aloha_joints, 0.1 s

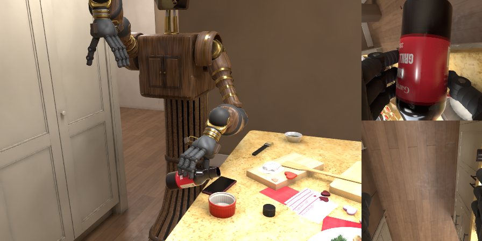R joints 109 -23 8 8 -115 -65, 666 39 473, 0 0 -100, 0 100 0, 126, tips 0 -75 145, 23 74 147, 0 74 147, -23 74 147. L joints 23 28 88 40 -68 -21, 712 380 107, 68 -19 -70, -66 26 -71, 52, tips 0 36 145, 23 -33 146, 0 -34 147, -23 -31 146. Torso joints 851. Camera 1603 758 597, -87 -40 -29, -41 91 -3
[0.405, 0.486, 1.533, 0.704, -1.182, -0.365, 0.41, 0.000, 0.036, 0.145, 0.023, -0.033, 0.146, 0.000, -0.034, 0.147, -0.023, -0.031, 0.146, 1.896, -0.404, 0.146, 0.140, -2.015, -1.126, 1.00, 0.000, -0.075, 0.145, 0.023, 0.074, 0.147, 0.000, 0.074, 0.147, -0.023, 0.074, 0.147, 0.851]

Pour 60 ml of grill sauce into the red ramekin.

[0.371, 0.525, 1.507, 0.846, -1.089, -0.381, 0.29, 0.000, 0.010, 0.138, 0.023, -0.019, 0.143, 0.000, -0.019, 0.144, -0.023, -0.019, 0.144, 1.893, -0.405, 0.152, 0.139, -2.018, -1.125, 1.00, 0.000, -0.075, 0.145, 0.023, 0.074, 0.147, 0.000, 0.074, 0.147, -0.023, 0.074, 0.147, 0.851]
